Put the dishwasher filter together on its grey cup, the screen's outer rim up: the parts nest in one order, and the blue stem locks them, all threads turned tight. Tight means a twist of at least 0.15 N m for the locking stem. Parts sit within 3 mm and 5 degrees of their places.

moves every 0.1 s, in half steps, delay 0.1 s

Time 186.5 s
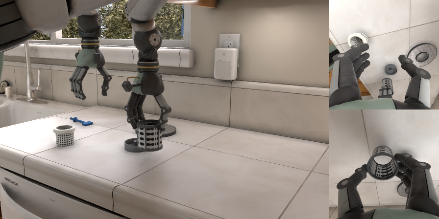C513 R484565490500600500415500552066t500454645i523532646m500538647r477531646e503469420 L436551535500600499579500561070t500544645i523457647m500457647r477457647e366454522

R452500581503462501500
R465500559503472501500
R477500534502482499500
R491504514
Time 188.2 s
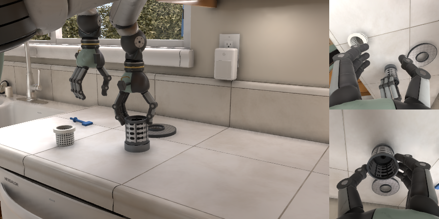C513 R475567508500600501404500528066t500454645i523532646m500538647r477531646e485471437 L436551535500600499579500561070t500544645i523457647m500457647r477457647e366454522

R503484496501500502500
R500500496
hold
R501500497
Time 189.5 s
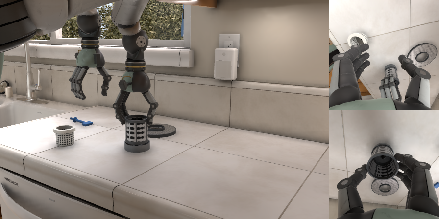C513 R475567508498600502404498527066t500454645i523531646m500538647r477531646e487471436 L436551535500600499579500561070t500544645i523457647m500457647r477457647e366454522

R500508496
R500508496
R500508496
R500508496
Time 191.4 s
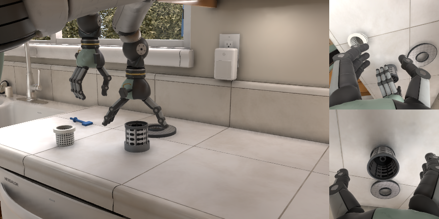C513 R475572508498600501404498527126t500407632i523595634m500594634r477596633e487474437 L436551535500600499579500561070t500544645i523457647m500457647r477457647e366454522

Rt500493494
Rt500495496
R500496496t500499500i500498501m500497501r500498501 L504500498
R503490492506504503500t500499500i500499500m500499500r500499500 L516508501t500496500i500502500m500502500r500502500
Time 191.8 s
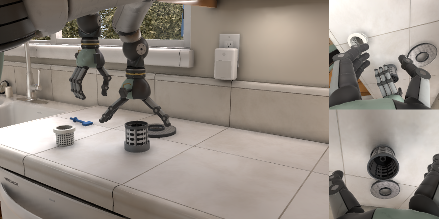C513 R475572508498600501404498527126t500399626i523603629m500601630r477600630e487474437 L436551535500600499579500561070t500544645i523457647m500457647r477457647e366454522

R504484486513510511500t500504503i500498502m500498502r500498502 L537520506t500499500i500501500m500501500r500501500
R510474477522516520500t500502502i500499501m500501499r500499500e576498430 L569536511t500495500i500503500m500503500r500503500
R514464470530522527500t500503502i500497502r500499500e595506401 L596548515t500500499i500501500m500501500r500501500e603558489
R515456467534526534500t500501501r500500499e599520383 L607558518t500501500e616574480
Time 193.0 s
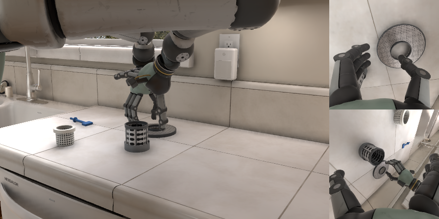C513 R480550494455567559446427541126t500401628i523598632m500596632r477598631e524490377 L479575545499600500579501561066t500543645i523459647m500459647r477459647e415486504

R505460475525512548500
R507460474525510548500
R508460473524508550500e490542442 L495500498
R507462474523506549500
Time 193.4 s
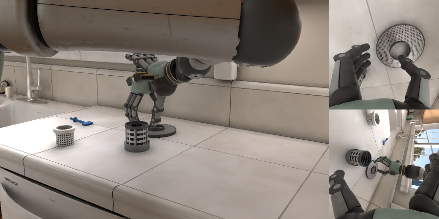C513 R482541488443536574480407529126t500401628i523598632m500596632r477598631e524502358 L479575545500600500579500561066t500543645i523459647m500459647r477459647e415486504

R504464478522504547500
R502474483517502536500
R501484488510500524500
R498490496507500512500
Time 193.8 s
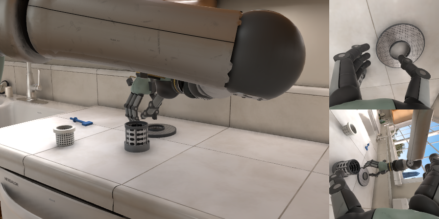C513 R484533483439505579512402515126t500401628i523598632m500596632r477598631e521509349 L479575545500600500579500561066t500543645i523459647m500459647r477459647e415486504

R496498500503500505500
hold
hold
R496498500
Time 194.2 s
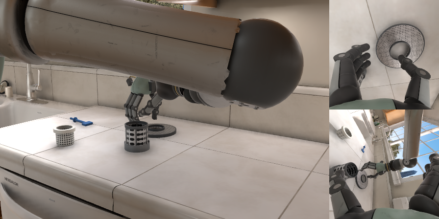C513 R485532483439499579518402513126t500401628i523598632m500596632r477598631e521511348 L479575545500600500579500561066t500543645i523459647m500459647r477459647e415486504

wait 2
R493498504 L492498497
L491498496
L492498497
R496498500
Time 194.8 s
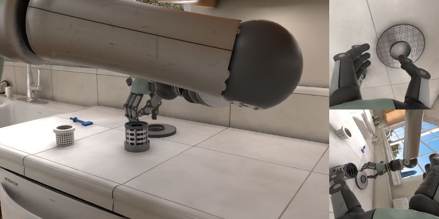C513 R484532483439499579518402513126t500401628i523598632m500596632r477598631e521511349 L479575545500600500579500561066t500543645i523459647m500459647r477459647e415485504

hold
hold
L492506497
L491514496
L492526497499500498500
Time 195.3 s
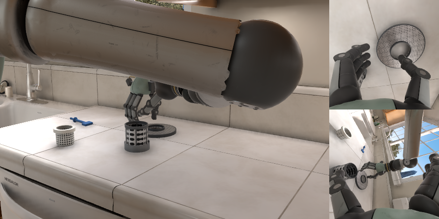C513 R484532483439499579518402513126t500401628i523598632m500596632r477598631e521511349 L479575545500600500579500561066t500543645i523459647m500459647r477459647e415486504

L494534497t500499500i500501500m500501500r500501500
L494534497t500495500i500505500m500505500r500505500
L496532497t500492500i500508500m500508500r500508500
L496524497t500489500i500511500m500511500r500511500
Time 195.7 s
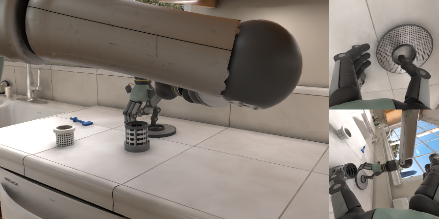C513 R484532483439499579518402513126t500401628i523598632m500596632r477598631e521511349 L478582545500600500579500561065t500542645i523460647m500460647r477460647e414489505

L495516498t500488500i500512500m500512500r500512500
Lt500488500i500512500m500512500r500512500
Lt500488500i500512500m500512500r500512500
Lt500498499i500500499m500502499r500500499
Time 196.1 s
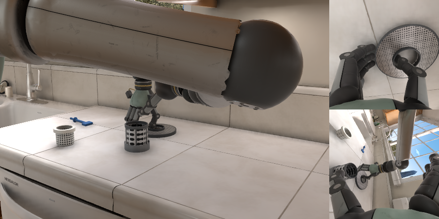C513 R484532483439499579518402513126t500401628i523598632m500596632r477598631e521511349 L478586544500600500579500561042t500531645i523473647m500471647r477473647e415492505

Lt500491497i500501498m500505498r500501498
Lt500485495i500504498m500508497r500504498
Lt500483494i500506498m500509497r500506498
L495500498t500484495i500508498m500512497r500508498
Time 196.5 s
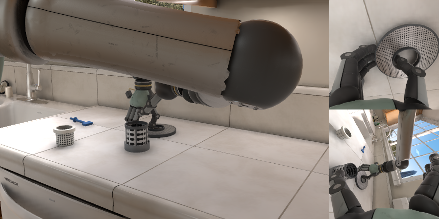C513 R484532483439499579518402513126t500401628i523598632m500596632r477598631e521511349 L478586545500600500579500561041t500530645i523474646m500471647r477474646e415492505

hold
L495498498m500512498
L494486497
L493472495496500497500
L484446486486498491500
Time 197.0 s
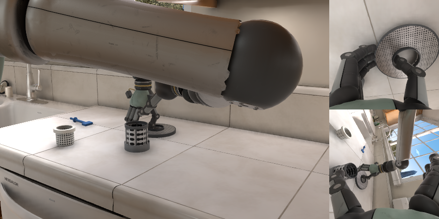C513 R484532483439499579518402513126t500401628i523598632m500596632r477598631e521511349 L478586544500600500579500561040t500529644i523474646m500471647r477474646e415492505

L474424473476496484500
L468416465466494475500
L463426456460494471500
L462436454457494470500
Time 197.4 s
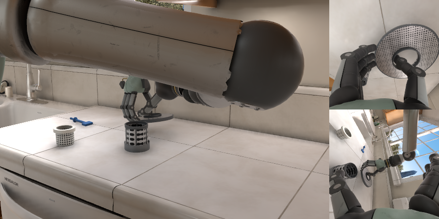C513 R484532483439499579518402513126t500401628i523598632m500596632r477598631e521511349 L475572539512598484577501563040t500529644i523474646m500471647r477474646e399481517

L466440452455492470500
L466446452455494470500
L466446452453494471500
L466446452454494472500
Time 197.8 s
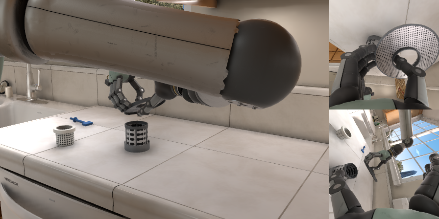C513 R484532483439499579518402513126t500401628i523598632m500596632r477598631e521511349 L468558529534583457575504566040t500529644i523474646m500471647r477474646e373484530

L466446452454496472500
L466448452454496472500
L468450451452496473500
L468448451452498473500
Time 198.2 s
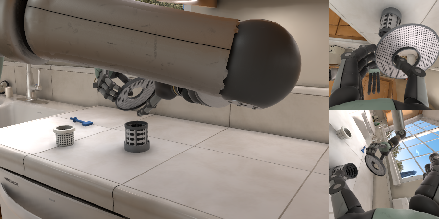C513 R484532483439499579518402513126t500401628i523598632m500596632r477598631e521511349 L462546518551557435574511567040t500529644i523474646m500471647r477474646e353495534

L468448451452498473500
L469450453454498472500
L471452454457498473500
L477462465466500479500
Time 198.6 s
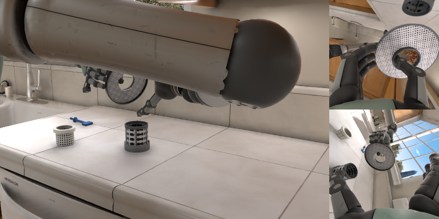C513 R484532483439499579518402513126t500401628i523598632m500596632r477598631e521511349 L456535508560521423575518563040t500529644i523474646m500471647r477474646e337509532

L484476474477500487500
L493488486487500493500
hold
hold
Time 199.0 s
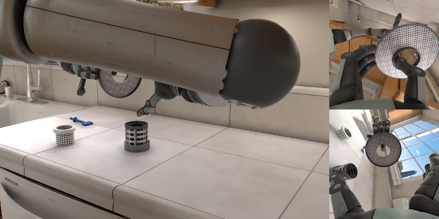C513 R484532483439499579518402513126t500401628i523598632m500596632r477598631e521511349 L452529503561501421577521560040t500529644i523474646m500471647r477474646e330518528

hold
hold
L499498498
L501498497
hold
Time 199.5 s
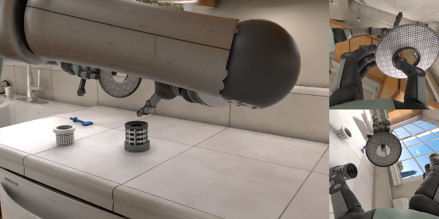C513 R484532483439499579518402513126t500401628i523598632m500596632r477598631e521511349 L452529503561500421577521560040t500529644i523474646m500471647r477474646e331518528

R499498498
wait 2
R489498510
R479498525
R462498547
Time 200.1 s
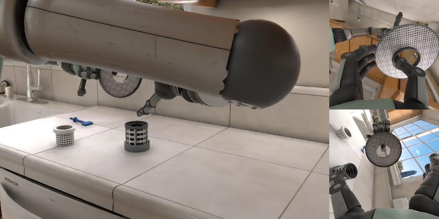C513 R483532484439499579518402513126t500401628i523598632m500596632r477598631e521511350 L453529502561500421577521560040t500529644i523474646m500471647r477474646e331518528

R450500565500498500500t500502502i500499501m500498501r500498501e507516573
R445500567t500505505i500495503m500494504r500494503e504516577
R450498560t500509507i500491505m500491506r500491505e501514570
R458498549t500511509i500489507m500489508r500490507e498514560
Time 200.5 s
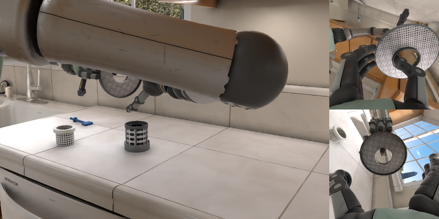C513 R474532497438499579518402513126t500402630i523596633m500594633r477596633e522514363 L453529503561500421577522560040t500529644i523474646m500471647r477474646e331518528

R466496538t500512509i500489507m500490507r500489508e497510549
R476496524t500513509i500489507m500489507r500488508e497506533
R487498514t500513508i500489507m500489506r500488507e498504522
R496500505t500511505i500489506m500488505r500488506e498504510
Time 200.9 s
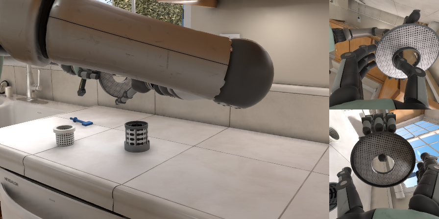C513 R466531506438499579518402513126t500414639i523584641m500583642r477584641e521516373 L453529503561500421577521560040t500529644i523474646m500471647r477474646e331518528

Rt500501500i500489504m500499500r500489503e499502507
Rt500506503i500502499m500496502r500501500 L500498496
Rt500514506i500501499m500494502r500501500 Li500507499m500513497
Rt500522509i500499500m500491504r500498501
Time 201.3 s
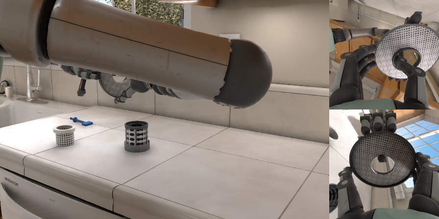C513 R466532507438499579518402513126t500415640i523576645m500580643r477576645e521516374 L453529503561500421577521560040t500529644i523474646m500471647r477474646e330518528

Rt500521508i500495502m500489504r500493502
Rt500519507i500494503m500488505r500492503
R497496499m500487505
Lt500488497i500505499m500510498r500506499
Lt500496500i500502500m500503500r500502500
L499500498t500501500i500499500m500499500r500499500
hold
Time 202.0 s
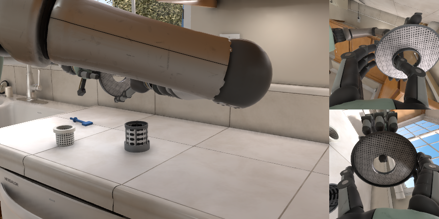C513 R466532507438500579517402513126t500419641i523578644m500581643r477578644e521516374 L452529503561500421577521560042t500530645i523474647m500470647r477473647e331518528

Lt500501500i500499500m500499500
Li500499500r500499500
L497498499t500503500i500497500m500497500r500497500
Lt500507500i500492500m500493500r500492500
R500498496 L496498500t500512500i500489500m500491499r500489500
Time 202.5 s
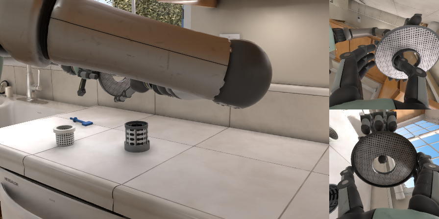C513 R466532507438499579518402513126t500419642i523578644m500581643r477578644e521517374 L452529503561500421577521560046t500532645i523471647m500468647r477471647e331518528

R507500487501500497500 L490500507t500509500i500490500
R514504479498498492500 L479502520502500504500
R521512475492494477500 L460510537510498515500
R525520478488490461500 L445518547518496526500r500498500
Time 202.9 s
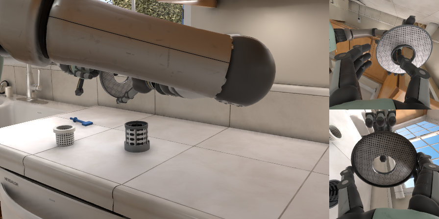C513 R468533505438503578513402514126t500419642i523578644m500581643r477578644e522515372 L449530507561503421577523560063t500541645i523461647m500460646r477461647e329517528

R521522484487488453500 L441526542524496537500t500504500i500496500m500496500r500495500
R513526491483488450500t500518507m500486506 L447532528528496544500t500508500i500492500m500493500r500492500
R510526497482488448500e505428540 L456534516530496548500t500511500i500489500m500490500r500490500
R509524500482488448500e499428546 L463534508531494547500t500512500i500488500m500489500r500489500e510448506
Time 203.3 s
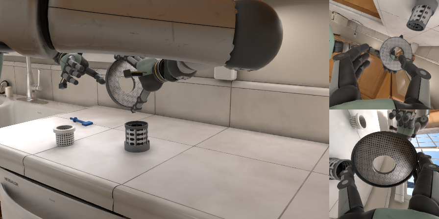C513 R472539502438534571477406524126t500419642i523578644m500581643r477578644e524503373 L437537515559534427566532568072t500545645i523456647m500456646r477456647e324505529

R505524502483488450500e494432553 L465534502531494547500t500510500i500490500m500490500r500490500e516450505
R504526503483488450500 L468534499533492546500t500507500i500494500
R502528504483488450500 L470536498532490544500r500497500
R501524506483486450500 L470534500533488541500
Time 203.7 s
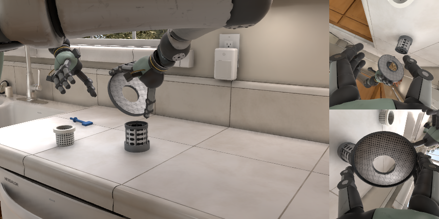C513 R473546503450563559442425531126t500418642i523578644m500580643r477578644e523488384 L430546517545567442550535579093t500556645i523445647m500445646r477445647e325495530

R501526506479480452500 L470536500535486540500
R501526506477476456500 L471536497537484540500e535464506
R502526508476476458500 L471536497537482540500e539448506
R502528508474474459500 L471536497537482537500e549442503
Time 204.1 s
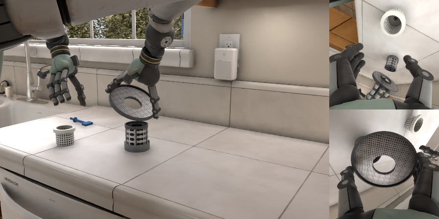C513 R474552505468585541416455529126t500418642i523577644m500580643r477578644e516475400 L423555517526590466530525592095t500557645i523445647m500444646r477445647e329489531

R501528506471472461500 L473536496537482535500e560448502
R499526507470470464500 L476532497535484531500e568450500
R499528507470472468500 L480524497528488524500e560458498
R501526506472474472500 L487514498519492515500e541464496
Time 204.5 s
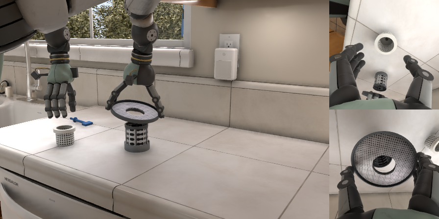C513 R475559506488598516402486515126t500418642i523577644m500580643r477578644e500466421 L417563518505600494514506599095t500557645i523445647m500444646r477445647e341478532

R499518503480480479500 L492506497510496506500
R498510501486488487500
R501508497492494493500
R501510497
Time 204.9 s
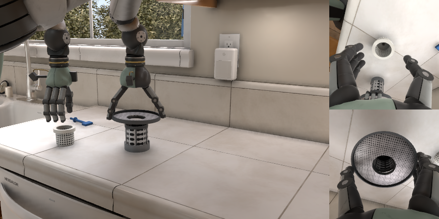C513 R475563508500600501400500503126t500418642i523578644m500581643r477578644e485465435 L415564519501600500510500599095t500557645i523445647m500444646r477445647e346473531

L502498495
hold
R500498496
hold
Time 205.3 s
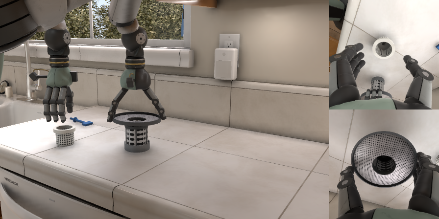C513 R476565507501600500400501502126t500418642i523578644m500581643r477578644e483466436 L416564518501600500511500599095t500557645i523445647m500444646r477445647e346473531

hold
hold
R502498495
R503498494 L503498496
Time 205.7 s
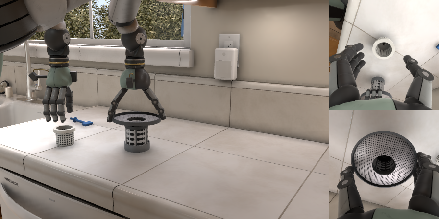C513 R475565507501600500400501502126t500418642i523578644m500581643r477578644e483466436 L415564518501600500511500599095t500557645i523445647m500444646r477445647e346473531

R503498494
Rt500518507i500496502m500485506r500494503
L500498496
hold
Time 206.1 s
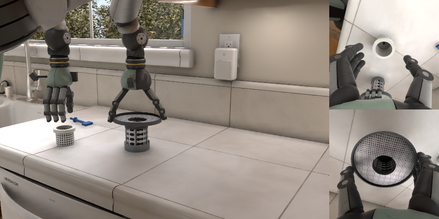C513 R476565507501600500400501503126t500419642i523578644m500581643r477578644e484465436 L416564518501600500511500599095t500557645i523445647m500444646r477445647e346473531

R498498496502500499500
R496498497504500498500
R496500497505500497500
R496502497
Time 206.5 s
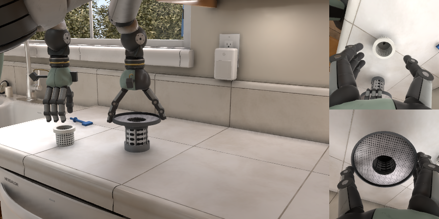C513 R475565507502600502400502502126t500419642i523578644m500581643r477578644e484465435 L416564518501600500511500599095t500557645i523445647m500444646r477445647e346473531

R497504495501500497500
R498506496
R498508496
R501508497
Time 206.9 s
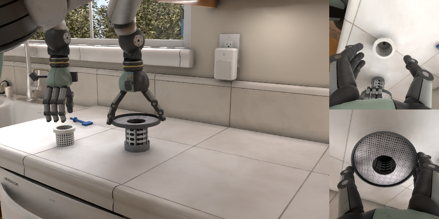C513 R475566507503600503400503503126t500419642i523578644m500581643r477578644e484466435 L416564518501600500511500599095t500557645i523445647m500444646r477445647e346473531

R500506496
R500502496
R500500496
hold
hold
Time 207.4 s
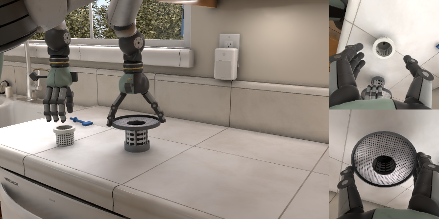C513 R475567507503600503400503503126t500419642i523578644m500581643r477578644e484467436 L416564518501600500511500599095t500557645i523445647m500444646r477445647e346473531

Rt500508504i500497501m500492503r500497501 L500506496e512498498
R500498496t500501500i500500501m500500501r500500501 L502514495499500503500e515492499
Rt500499500i500501500m500501500r500501500 L502524495e518496500
R501496497i500501499m500501499r500501499 L500530496t500496500i500501500m500502500r500501500e516506501
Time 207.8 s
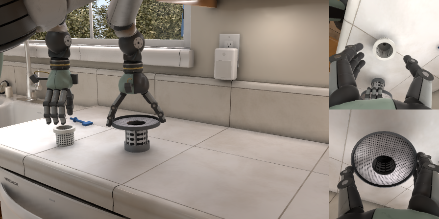C513 R475567507503600503400503503126t500417641i523579644m500582643r477579644e485467436 L416567518500600499511501599095t500557645i523445647m500444646r477445647e347472531

Rt500499499i500501499m500500499 L498534496t500492500i500505500m500506500r500505500e511512503
Rm500501499r500501499 L498532496t500489500i500508500m500509500r500508500
Rt500496496i500505496m500505496r500505496 L500522496t500490500i500511500m500511500r500511500
R500496496t500492494i500508494m500507495r500509494 L500512496i500511500m500511500r500511500
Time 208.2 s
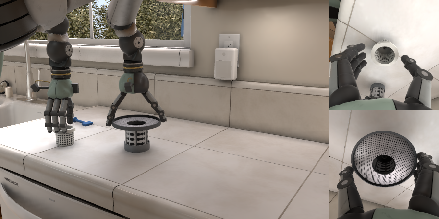C513 R475567507503600503400503503126t500416640i523580644m500583642r477580643e484466436 L416574518499600499511501599081t500549645i523450647m500451646r477450647e349474532

R502490495t500490493i500511492m500509493r500511492 L500506496t500495500i500512500m500512500r500512500
R501480493t500489492i500513492m500510493r500512492 Lt500496500i500512500m500512500r500512500
R502462483t500491493i500511493m500509494r500511493e503474485 Lt500494500i500512500m500507500r500512500
R507444471e510460472 Lt500506500i500512500m500499500r500512500
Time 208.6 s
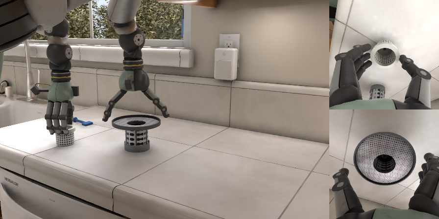C513 R475564506503600503400503503126t500406633i523592635m500593635r477592635e485465435 L416576517500600499511501599067t500545645i523464647m500461647r477464647e350475532

R515436447e527454452 Lt500500499i500503500m500501500r500503500
R521438428t500498498e539454437 Lt500493499i500499499m500504499r500500499
R521452432e536466443 Lt500482498i500500499m500507499r500500499
R516470449e524480460 Lt500480498i500504499m500509499r500505499
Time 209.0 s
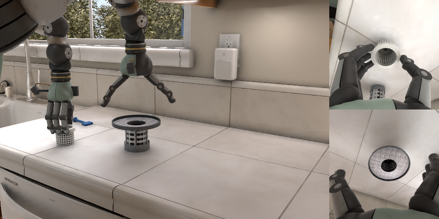C513 R479551495503600504400503503126t500402629i523597632m500597632r477597632e490455425 L416575517500600499511501599066t500546644i523468647m500462646r477468647e350475532

R507488471498500501500e511492483 Li500506499m500510499r500507499
R502496490e501498497 Lt500483498i500509498m500514498r500510498
hold
hold
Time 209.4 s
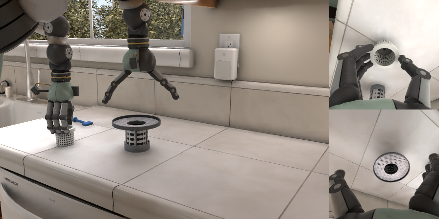C513 R480549490503600503400503503126t500402629i523597632m500597632r477598632e494452419 L416576517500600499511501599064t500543644i523468646m500461646r477467646e350475532

R504494482t500501501i500498501m500498501r500499501 L503482496m500513499
R512488462t500505504i500494503m500494503r500495503 L512466493502498499500
R521482437499500503500t500508507i500491506m500491506r500491506 L538448487502496499500e535460489
R526478416t500511509i500489507m500490507r500489507 L563432483501494502500e561438479
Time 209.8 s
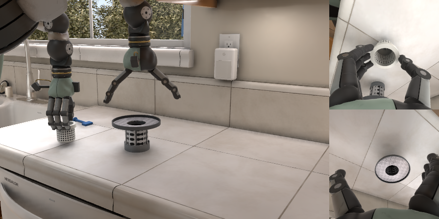C513 R482548486503600503400503503126t500404631i523593634m500593634r477595634e496451415 L418571517500600500510500600064t500543645i523468646m500461646r477468646e350474531

R530476407t500512509i500489508m500489508r500490507 L586426479501492502500e579444474
R529476405498500501500t500512508i500488508m500488508r500491506 L599430477500490500500e589448467
R527476409t500512508i500489507m500488507r500490506 L603432477500488500500e592444456
R527474409496500502500t500513506i500488505m500488505r500489506 L604432479500488500500e594454451
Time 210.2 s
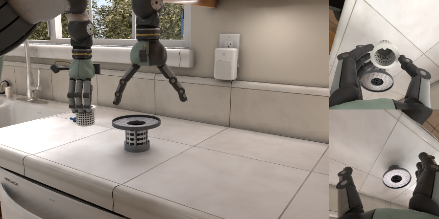C513 R488543466502600502400502502126t500416640i523581643m500581643r477583641e504447398 L437556513499600500503500600064t500543645i523468646m500461646r477468646e365461526

R526476407t500512504i500488503m500488503r500489505 L602432476500490500500e591462445
R524474408t500511502i500490501m500490501r500488503 L602434476500490500500e590460435
R526476407t500505500i500495500m500495500r500490501 L605446476502490499500e593472431
R527476409498500501500i500498500m500498500r500495500 L602468478502490499500e593496436
